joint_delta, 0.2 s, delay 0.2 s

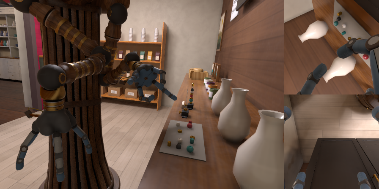R joints -69 57 107 106 127 85 47, 571 -165 902, 0 0 -100, 0 100 0, 195, tips 0 -110 179, 109 0 179, 0 109 179, -109 0 179. L joints 12 -23 -11 141 0 -55 18, 586 233 1106, 89 0 -45, -41 -38 -83, 35, tips 0 28 163, 146 0 157, 0 -27 163, -140 0 163. Torso joints 522. Base. Camera 1189 -190 1273, -84 49 -23, 49 87 5

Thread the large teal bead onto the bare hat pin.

R500500500501500500500500i500500500 L525652455448483270645501t500500500i500500500m500501500r494500494 B500500500
